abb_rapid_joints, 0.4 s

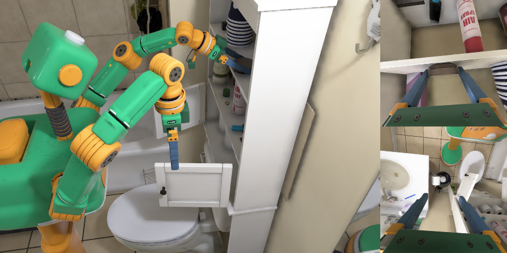R joints 155 11 -128 53 -29 115 -146, 329 -115 1279, 0 0 -100, 0 100 0, 80. L joints 133 28 -114 52 -80 58 -156, 597 212 1308, 85 -1 -53, 2 100 1, 72. Torso joints 854. Camera 300 -648 1819, 10 75 -66, 99 -15 -1
T_ROB_R: MoveAbsJ [155.0,10.7,-128.0,53.1,-29.1,115.3,-145.6], vmax, fine, tool0;
T_ROB_R: g_MoveTo 80.0;
T_ROB_L: MoveAbsJ [133.4,27.7,-114.0,52.1,-80.5,57.5,-156.5], vmax, fine, tool0;
T_ROB_L: g_MoveTo 72.2;
Set_torso [853.7];

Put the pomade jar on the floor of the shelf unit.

T_ROB_L: MoveAbsJ [133.8,28.3,-114.2,53.2,-80.7,57.6,-155.9], vmax, fine, tool0;
T_ROB_L: g_MoveTo 62.4;
